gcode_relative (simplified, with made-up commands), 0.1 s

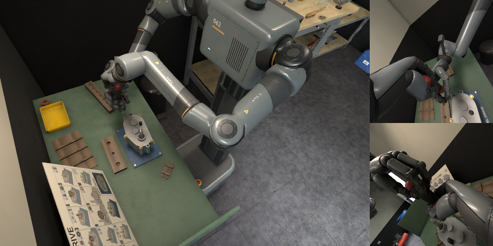R 465 -175 1085, -19 98 0, 98 19 0, 5, tips 17 36 124, 24 58 124, 6 57 124, -14 58 121. L 469 -198 1139, 0 1 -100, -23 97 1, 19, tips 18 -31 122, 25 -65 124, 6 -67 124, -13 -40 63. Base. Camera 698 392 1807, -42 -39 -82, -77 63 10

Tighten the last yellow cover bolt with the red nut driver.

T1 G91 G1 X0.0 Y0.0 Z0.0 A0.0 B0.0 C0.0 S4.8
T2 G91 G1 X-0.1 Y0.0 Z0.4 A-0.1 B0.0 C-11.2 S2.9
T2 M100 (thumb) -0.1 1.9 0.3
T2 M100 (middle) 0.0 -1.0 0.4
